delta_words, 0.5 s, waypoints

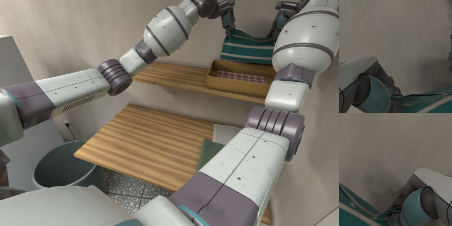R 474 110 792, 8 87 48, 26 -49 83, 1, tips 22 44 154, 30 65 155, 6 66 155. L 295 107 856, 52 81 29, -37 51 -78, 0, tips 23 -44 154, 32 -63 155, 6 -62 154. Base. Camera 1504, 1 57 82, 100 -2 0

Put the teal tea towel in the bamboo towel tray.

R right 8 down 74 away 19 tipnear 1 close 1t502529489i499482492m501491495 L right 5 down 75 away 19 tipnear 2 tipleft 1t502471489i497519492m501506497 B500500500
